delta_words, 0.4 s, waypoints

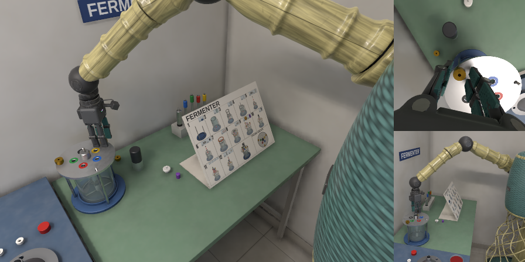R -355 576 746, 0 100 0, 0 0 -100, 38. Base. Camera 784, -1 59 80, 100 2 0

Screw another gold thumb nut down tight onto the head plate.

R down 2 ccw 43 B500500500
